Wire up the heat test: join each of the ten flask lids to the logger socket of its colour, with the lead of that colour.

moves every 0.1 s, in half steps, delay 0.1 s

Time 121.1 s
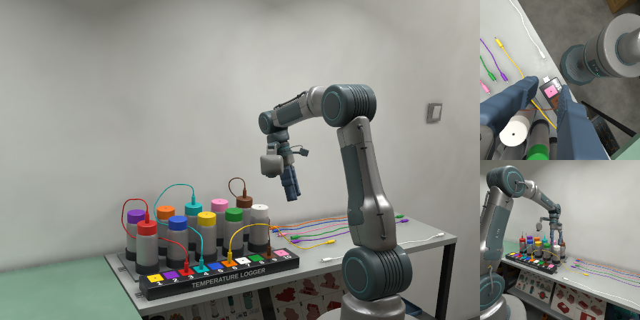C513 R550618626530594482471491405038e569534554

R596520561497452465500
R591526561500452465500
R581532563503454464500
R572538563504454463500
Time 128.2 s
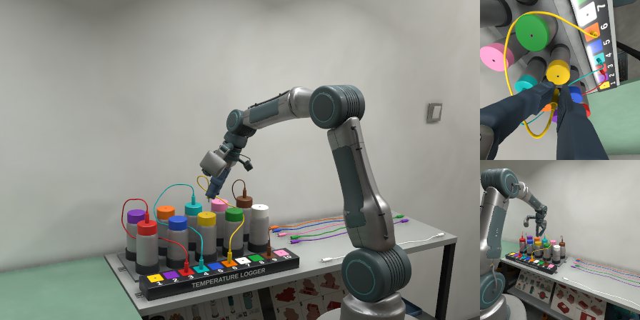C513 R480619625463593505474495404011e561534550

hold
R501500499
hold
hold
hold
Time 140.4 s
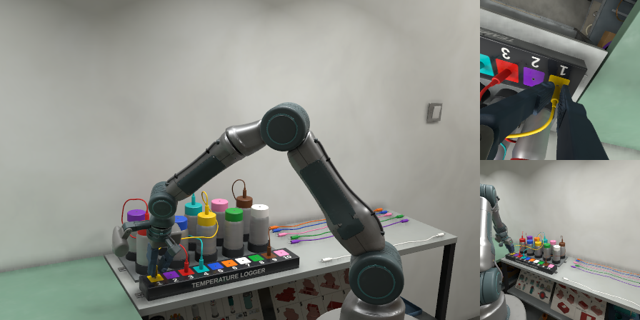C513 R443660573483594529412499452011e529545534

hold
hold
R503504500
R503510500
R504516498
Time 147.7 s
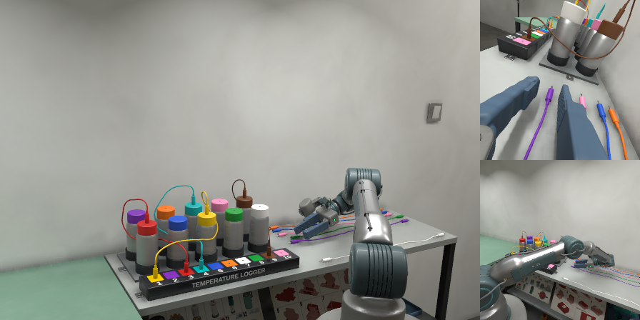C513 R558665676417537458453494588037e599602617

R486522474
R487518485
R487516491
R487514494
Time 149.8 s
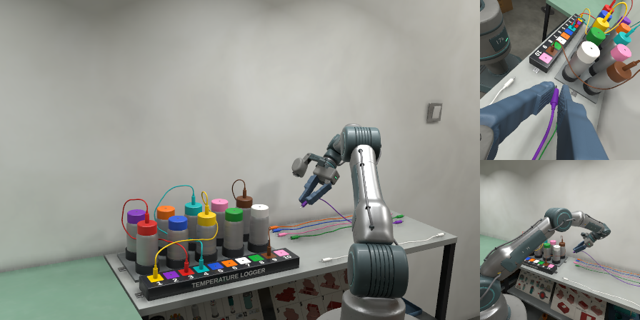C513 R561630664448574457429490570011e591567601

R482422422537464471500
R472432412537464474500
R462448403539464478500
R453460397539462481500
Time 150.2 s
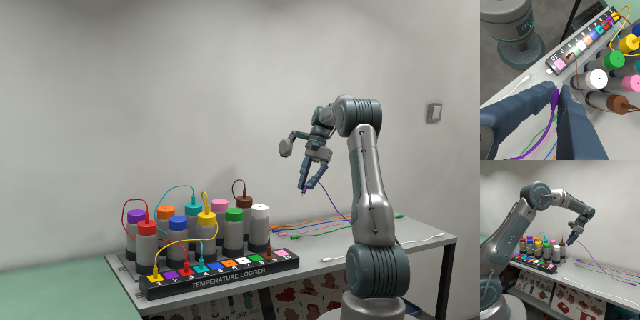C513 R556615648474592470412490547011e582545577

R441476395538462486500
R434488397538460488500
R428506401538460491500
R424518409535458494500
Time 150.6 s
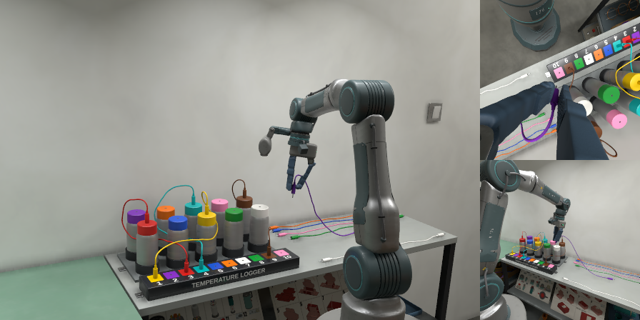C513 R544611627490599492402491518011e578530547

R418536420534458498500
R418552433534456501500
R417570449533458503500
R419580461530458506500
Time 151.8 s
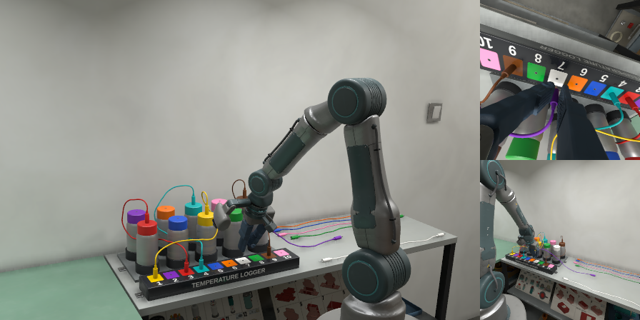C513 R507653606478593531413495451011e570529536

hold
R501498499
hold
R501500499
R501510501
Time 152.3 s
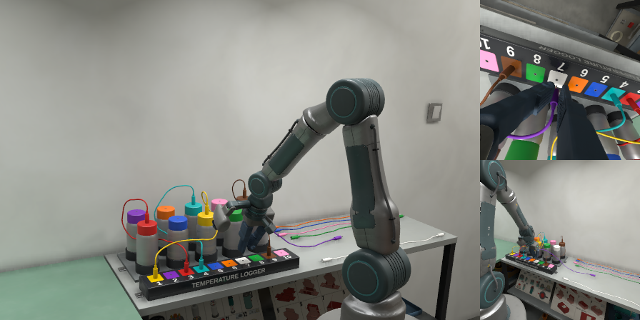C513 R507654606478593531413495451011e569529536

R501520501
R501520501
R501514499
R501510499
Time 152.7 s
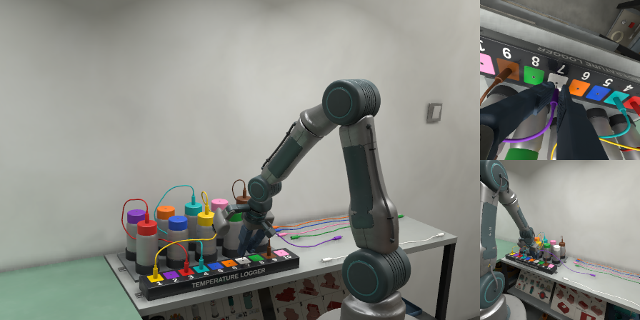C513 R507657607478593530413495451011e567530539

R501510499
R501510499
R501510499
R501508499
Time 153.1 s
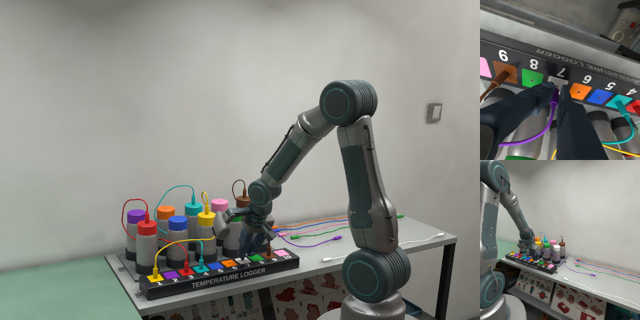C513 R507660607478593531413495451011e566530540

hold
hold
R501502499500500500511
hold
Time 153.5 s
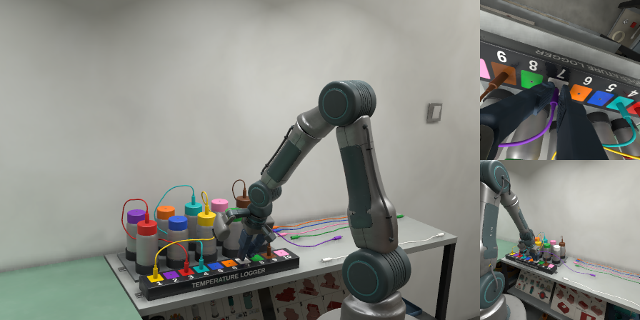C513 R507660607478592531413495451011e566531540

hold
hold
R501496499
R500492497
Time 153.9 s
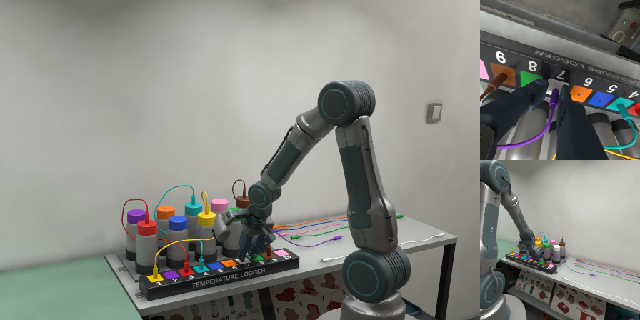C513 R507661607478592531413495451022e565531541

R498486493
R505470483499498499500
R516448477494494497500
R527416482487486494500
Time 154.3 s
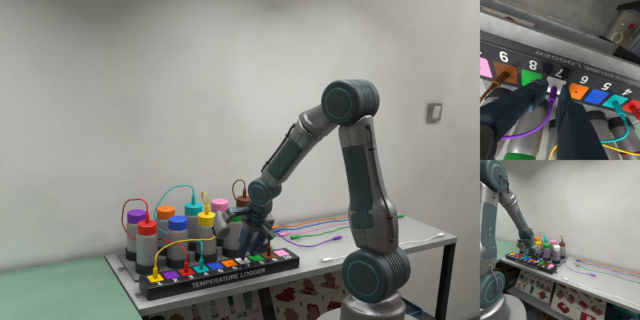C513 R508657604478593530413496450022e567530538

R532394494480478490515
R542388516472468483500
R554396536468460479500
R569414549468454476500
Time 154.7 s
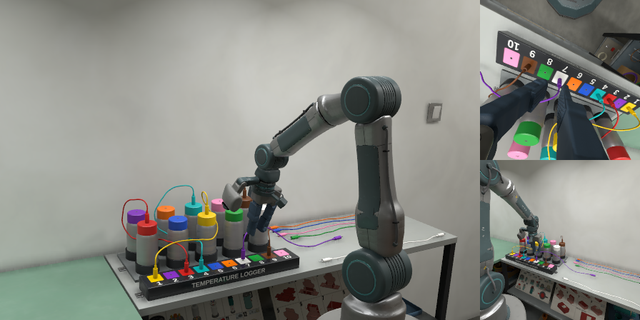C513 R515636605483598512423494436030e577527531

R580434554470454473500
R591454561473452470500
R598468565477452468500
R604482567481452467500
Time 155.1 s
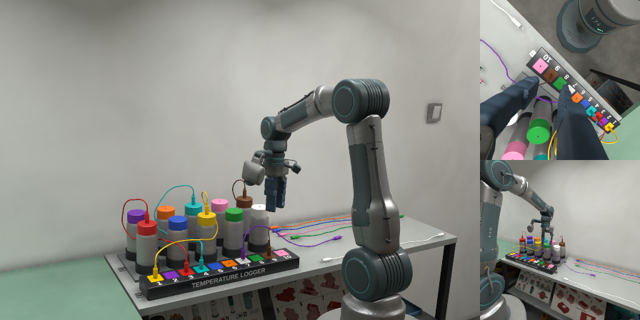C513 R532624617501599489447491416037e574530542

R606490567486452465500
R608498569488450465500
R609504570493450464500
R607512570494452462500
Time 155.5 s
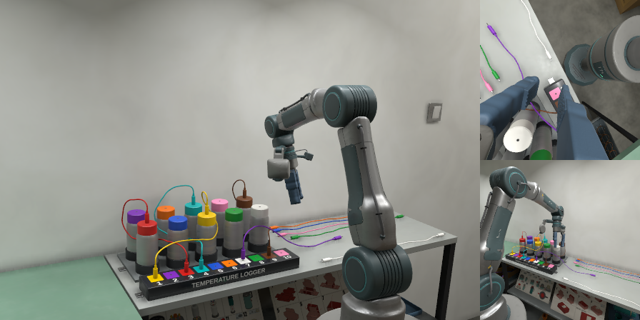C513 R553622631527595484477491403037e570534556

R604518573498452460500
R597524575502450462500
R594528575505452462500
R586536575508452461500
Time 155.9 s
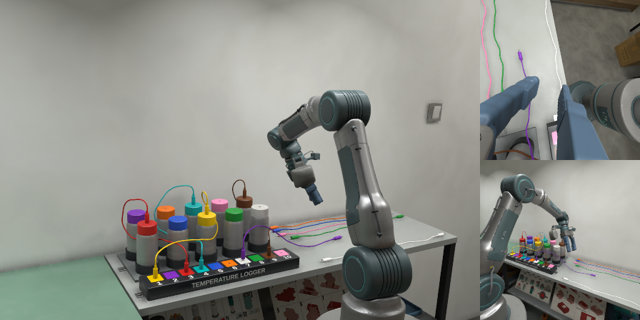C513 R574627646554584497508491401037e569538564

R577544576511454458500
R566552576515454460500
R554562577519456461500
R543576577522458461500
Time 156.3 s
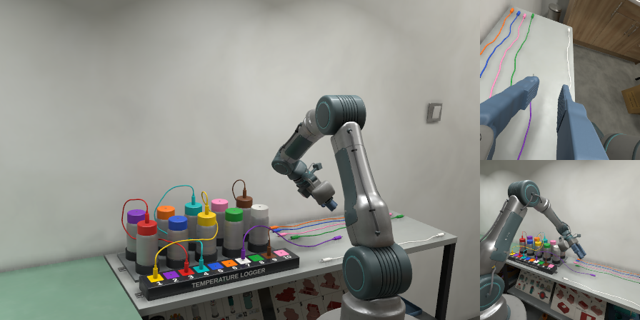C513 R589636662572566523537492407037e568542570

R533588574524460462500
R521594563521468471500
R515590549518476481500
R511574532512484487500
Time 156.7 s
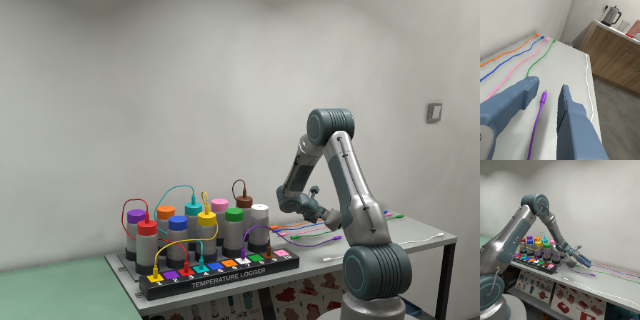C513 R596654676576543548556494417037e565552584

R511556515
R506530505503496497500
R503510500
hold
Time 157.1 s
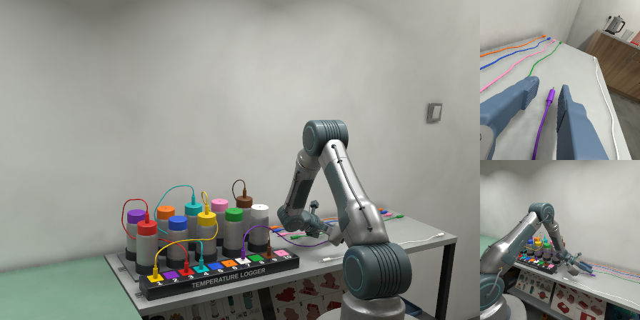C513 R597664680576537554560494420037e564562593

hold
R505510507501500501485
R509522517
R514526518500498500500
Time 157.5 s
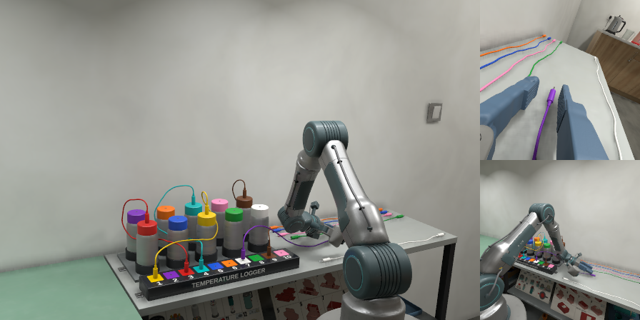C513 R598666680575537554560495420037e564562594

R512518511
R512514505
R510512504
R507506501
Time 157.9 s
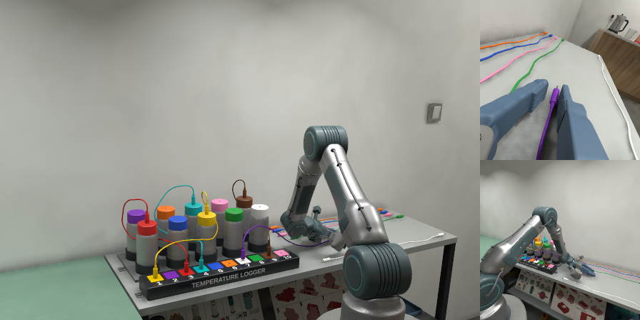C513 R601670683575537555561495421022e565566597

hold
R504504498500502500490
R504504498500502500490
R504504498499500501478
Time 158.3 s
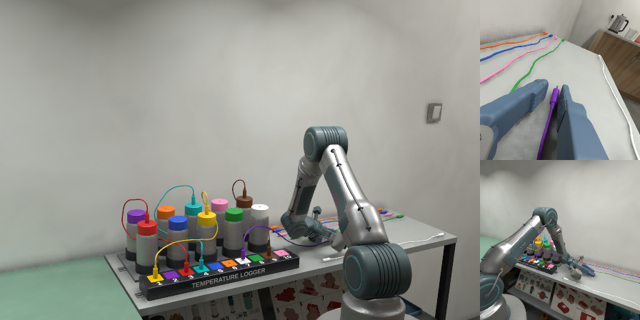C513 R601670683575537555560495420022e565567598

hold
hold
hold
hold
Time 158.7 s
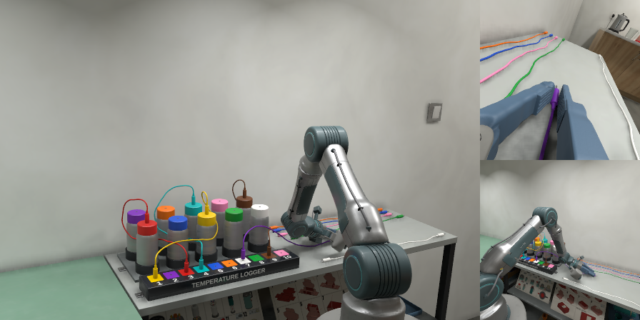C513 R601671683575538555561495421011e565567598

hold
R502480489497506500500
R500454479496510504500
R501418466493520510500
R506398454488530516500
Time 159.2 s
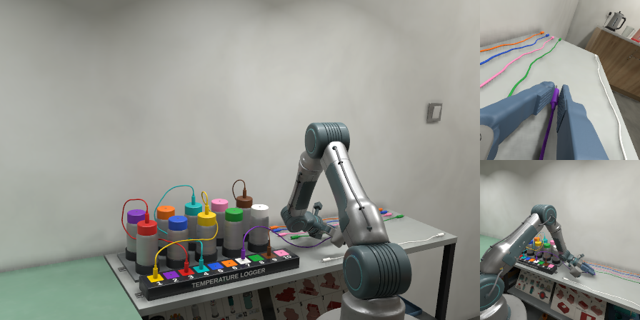C513 R601665681576540551557495418011e565564595

R509384449484538521500
R510378444486544525500
R506378440487546529500
R500380438489546530500
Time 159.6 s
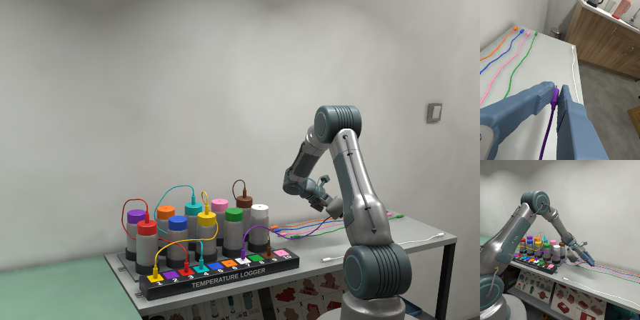C513 R603642671579556525534493406011e569550582

R490380437490544532500
R481382434492544533500
R470386432493542534500
R460390431496540534500
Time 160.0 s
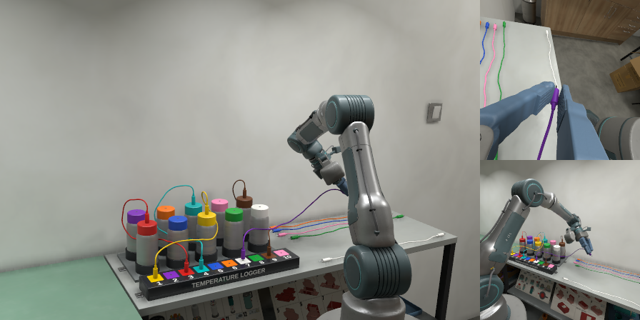C513 R600618658567574498506492400011e575542572

R447396430500536533500
R435402432501532531500
R423410433503528530500
R413418435504524528500
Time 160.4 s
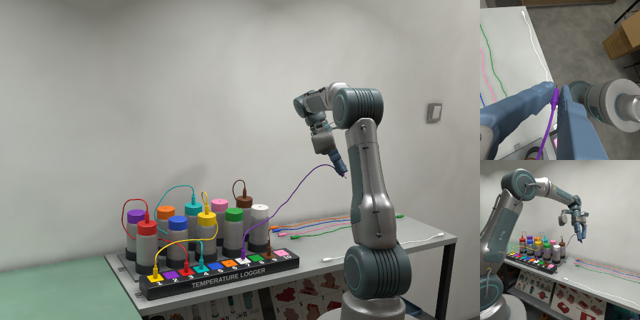C513 R589598645547587485484492402011e577536563

R406424436503522527500
R401430437504520525500
R397438441505516524500
R391442441507514525500
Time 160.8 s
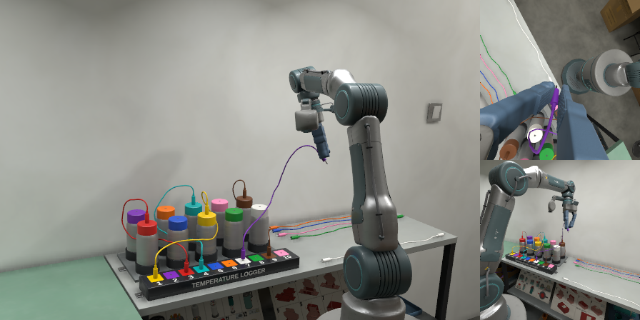C513 R570583632528595483471491405011e577533554

R386448447507514525500
R383454447507512522500
R379460452508512521500
R378464453508510521500
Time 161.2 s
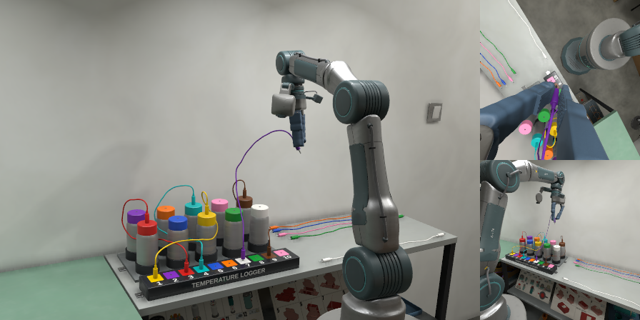C513 R546573622512598487465492407011e575531547

R373470458508510521500
R372476462507510520500
R370484465507510520500
R368490469509510519500
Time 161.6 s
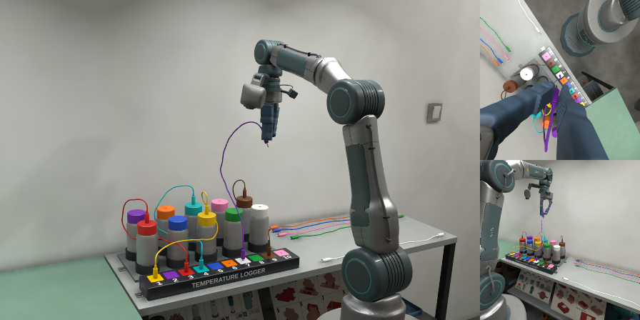C513 R520568614498600492459492409011e571530543

R367498474509510519500
R367506479508510518500
R366514489509512517500
R367522495509514517500
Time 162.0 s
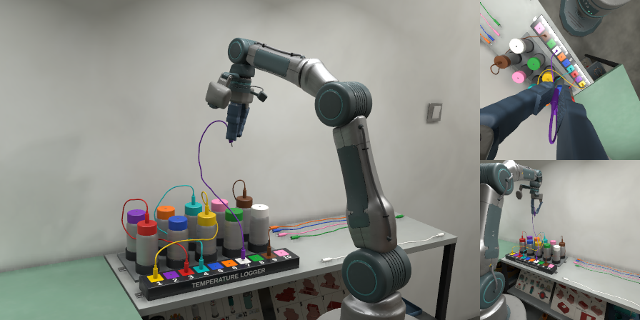C513 R493568610486599499454493412011e564532544

R370532500509514517500
R373540506509514514500
R376548511509514514500
R379556517509514514500
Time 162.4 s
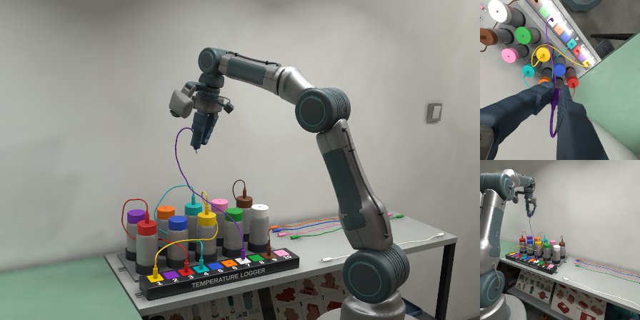C513 R467575611478597507446494416011e553536547

R385564522509514511500
R389570526509516511500
R395578529510516509500
R402584530509516508500
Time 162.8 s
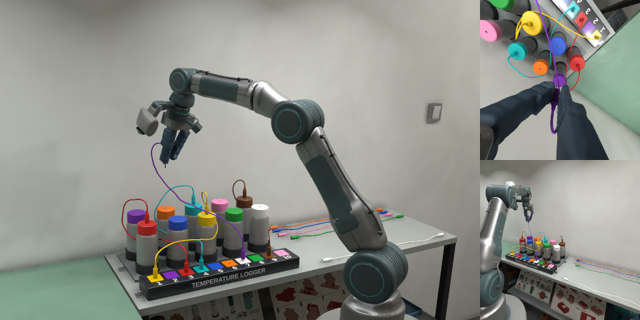C513 R443589616473595515438494422011e539544552

R412594531507514507500
R422600532507512507500
R440596527506510505500
R458586519503508506500
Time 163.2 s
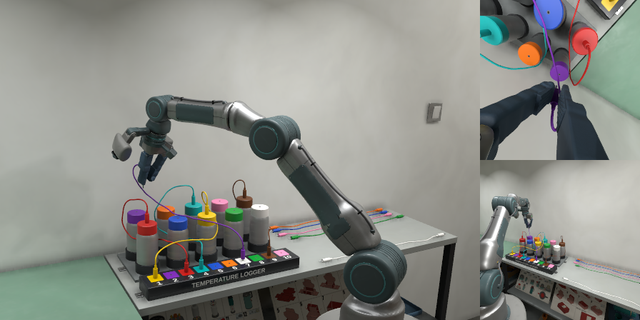C513 R426608623471593522431496428011e526556557

R476570511
R492552506503502503500
R499526501
R503506500
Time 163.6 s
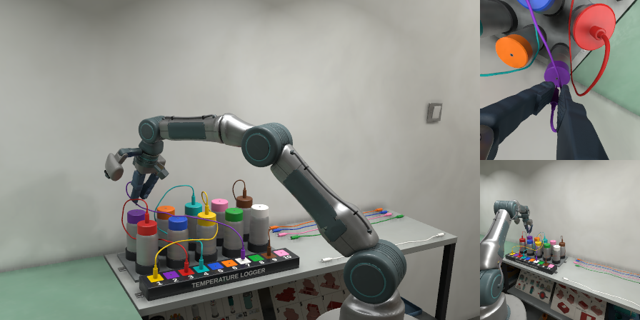C513 R421622625470592524429496430011e521561559

R503498500
hold
hold
hold
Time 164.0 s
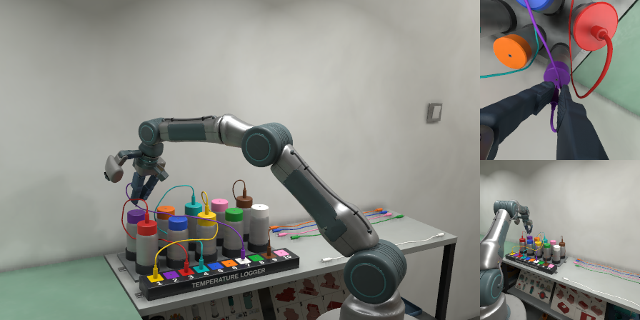C513 R420623625470592525429496430011e521561559

R504496501
R506496503
hold
hold
hold
